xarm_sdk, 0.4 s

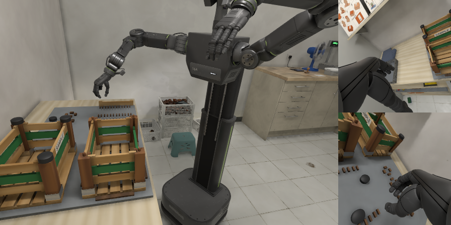R 519 -361 189, 0 -1 -100, 100 -10 0, 21, tips 13 22 104, 20 56 105, 5 56 106, -8 34 55, -18 33 50. L 490 287 499, 0 0 -100, -100 0 0, 81, tips 13 10 103, 18 -89 104, 3 -90 105, -11 -90 102, -24 -88 86. Base. Camera 978 571 570, -66 -62 -42, -71 71 7
right.set_servo_cartesian([519.0, -361.3, 189.4, -179.9, 0.9, 84.3])
right.set_gripper_position(227)
right.move_thumb(12.5, 22.0, 104.1)
right.move_index(20.2, 56.1, 105.4)
right.move_middle(5.4, 56.1, 105.8)
right.move_ring(-8.3, 34.0, 55.3)
right.move_little(-18.2, 32.5, 49.9)
left.set_servo_cartesian([490.4, 287.2, 498.6, 179.8, 0.0, -90.0])
left.set_gripper_position(850)
left.move_thumb(12.6, 10.3, 103.3)
left.move_index(17.7, -89.0, 104.3)
left.move_middle(3.4, -89.5, 105.2)
left.move_ring(-10.6, -90.1, 102.1)
left.move_little(-23.7, -87.9, 85.7)
base.move(0.0, 0.0, 0.0)

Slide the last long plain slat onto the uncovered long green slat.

right.set_servo_cartesian([458.5, -421.3, 157.1, -179.7, 0.7, 104.2])
right.set_gripper_position(225)
right.move_index(20.2, 56.2, 105.4)
right.move_middle(5.4, 55.4, 105.8)
right.move_ring(-8.4, 34.3, 54.5)
right.move_little(-18.1, 32.5, 50.0)
left.set_servo_cartesian([490.5, 287.3, 499.5, 179.9, -0.1, -90.0])
base.move(0.0, -0.3, 0.0)
